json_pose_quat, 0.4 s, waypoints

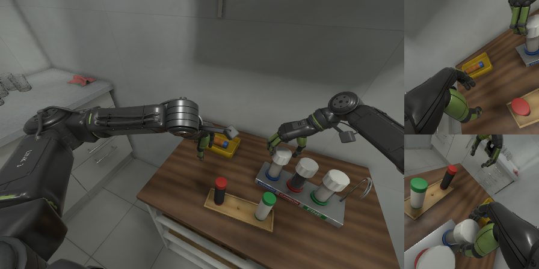R 576 -115 168, 1 -1 -100, -10 100 -1, 62, tips 15 9 125, 24 85 125, 7 85 126, -10 41 66, -22 39 59. L 460 140 210, -1 0 -100, -100 1 1, 47, tips 15 -16 124, 24 -78 125, 6 -78 125, -10 -40 66, -21 -39 60. Base. Head 19 41. Camera 104 27 609, 71 24 -66, 32 -95 0
{"right": {"position": [0.576, -0.115, 0.168], "rotation": [0.003, -0.049, 0.999, -0.004], "gripper": 0.062, "thumb": [0.015, 0.009, 0.125], "index": [0.024, 0.085, 0.125], "middle": [0.007, 0.085, 0.126], "ring": [-0.010, 0.041, 0.066], "little": [-0.022, 0.039, 0.059]}, "left": {"position": [0.460, 0.140, 0.210], "rotation": [0.003, 0.704, -0.710, -0.001], "gripper": 0.047, "thumb": [0.015, -0.016, 0.124], "index": [0.024, -0.078, 0.125], "middle": [0.006, -0.078, 0.125], "ring": [-0.010, -0.040, 0.066], "little": [-0.021, -0.039, 0.060]}, "base": [0.000, 0.000, 0.000], "head": [0.329, 0.722]}

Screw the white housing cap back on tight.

{"right": {"rotation": [0.005, -0.085, 0.996, -0.009], "gripper": 0.061, "thumb": [0.015, 0.008, 0.125], "middle": [0.007, 0.085, 0.125], "ring": [-0.010, 0.041, 0.065], "little": [-0.021, 0.039, 0.059]}, "left": {"gripper": 0.048, "thumb": [0.015, -0.015, 0.124], "index": [0.024, -0.078, 0.126], "ring": [-0.010, -0.040, 0.065]}, "head": [0.327, 0.721]}
